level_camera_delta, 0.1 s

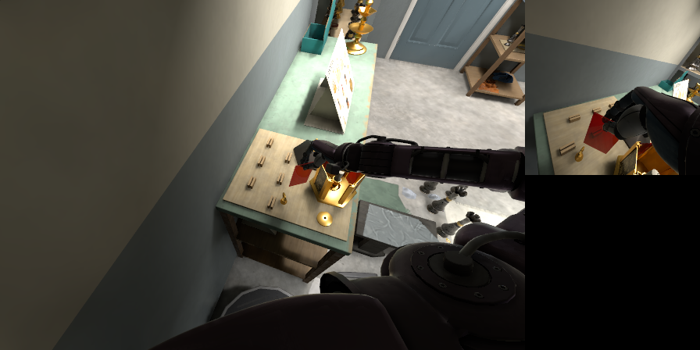R 117 466 345, -40 92 3, -25 -14 96, 0, tips 13 34 104, 20 42 105, 5 42 105, -8 35 47, -18 35 43. Base. Head -18 56. Camera 718, 0 83 56, 100 0 0

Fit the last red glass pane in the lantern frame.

R550483497495530498500t506536477i494480489m498483488r500501499l500500500 B500500500 E501500
